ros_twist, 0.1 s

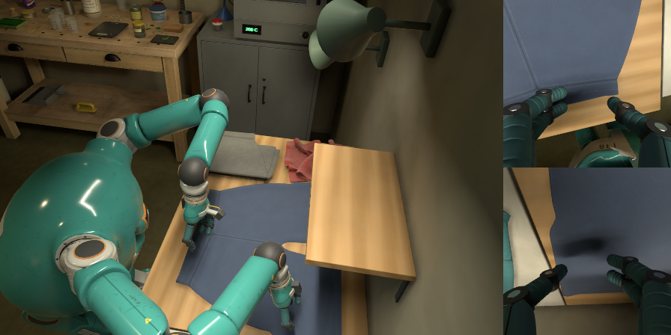R 555 -295 854, 30 -10 -95, 31 95 -1, 51, tips 0 -35 146, 12 34 147, -12 34 147. L 324 -79 927, -1 -9 -100, -54 -84 9, 52, tips 0 35 145, 12 -34 147, -12 -34 147. Base. Camera 358 -749 1783, 12 74 -66, 99 -14 3

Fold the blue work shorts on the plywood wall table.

right_twist: {linear: {x: 0.000, y: 0.000, z: 0.000}, angular: {x: 0.00, y: 0.00, z: 0.00}}
right_gripper: {position: 0.052}
right_thumb: {thumb_x: 0.000, thumb_y: 0.000, thumb_z: 0.000}
right_index: {index_x: 0.000, index_y: 0.000, index_z: 0.000}
right_middle: {middle_x: 0.000, middle_y: 0.000, middle_z: 0.000}
left_twist: {linear: {x: -0.055, y: -0.058, z: -0.094}, angular: {x: 0.15, y: 0.04, z: 0.37}}
left_gripper: {position: 0.052}
left_thumb: {thumb_x: 0.000, thumb_y: 0.000, thumb_z: 0.000}
left_index: {index_x: 0.000, index_y: 0.000, index_z: 0.000}
left_middle: {middle_x: 0.000, middle_y: 0.000, middle_z: 0.000}
cmd_vel: {linear: {x: 0.000, y: 0.000}, angular: {z: 0.00}}
